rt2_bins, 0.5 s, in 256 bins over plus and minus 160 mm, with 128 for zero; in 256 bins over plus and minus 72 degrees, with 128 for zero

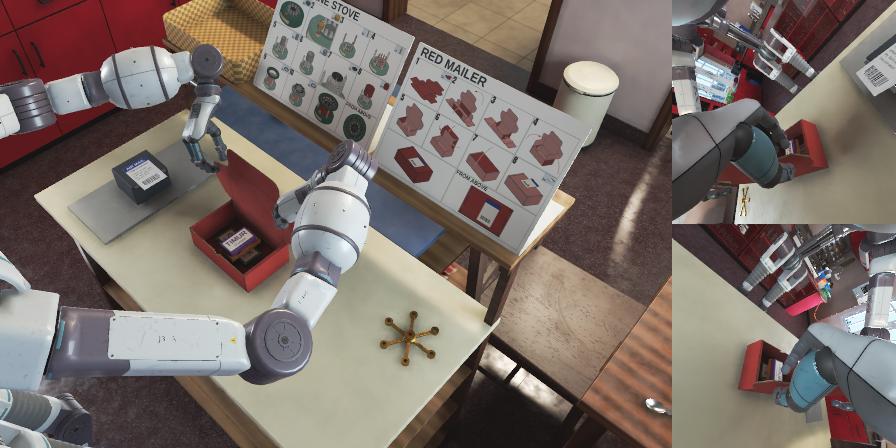R 704 -154 201, 17 39 -91, -91 41 1, 14, tips 21 34 153, 23 82 155, 9 55 93. L 711 150 197, 10 -40 -91, 96 26 -1, 28, tips 21 -34 153, 30 -82 155, 6 -83 154. Base. Camera 85 -883 1302, 47 45 -76, 69 -73 0

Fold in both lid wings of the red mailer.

0 128 131 121 128 128 132 247 127 131 129 129 123 129 128 127 129 129 124 121 128 128 126 229 128 124 129 128 135 128 128 135 128 128 128 128
